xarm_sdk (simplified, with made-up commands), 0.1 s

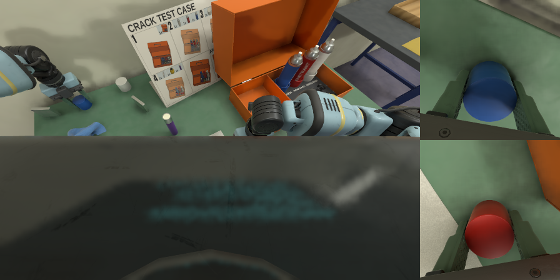R 326 -133 23, 1 3 -100, 26 -96 -2, 48. L 529 565 19, -1 1 -100, 59 -81 -1, 51. Base. Head 0 66. Camera 126 0 520, 41 0 -91, 0 -100 0
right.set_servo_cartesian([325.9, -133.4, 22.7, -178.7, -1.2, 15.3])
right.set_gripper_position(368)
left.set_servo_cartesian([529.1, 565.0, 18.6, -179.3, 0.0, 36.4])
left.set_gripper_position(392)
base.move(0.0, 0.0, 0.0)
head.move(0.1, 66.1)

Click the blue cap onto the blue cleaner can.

right.set_servo_cartesian([325.9, -133.4, 21.7, -178.7, -1.2, 15.4])
right.set_gripper_position(290)
left.set_servo_cartesian([529.2, 564.9, 18.6, -179.3, 0.0, 36.3])
left.set_gripper_position(314)
head.move(0.2, 65.9)
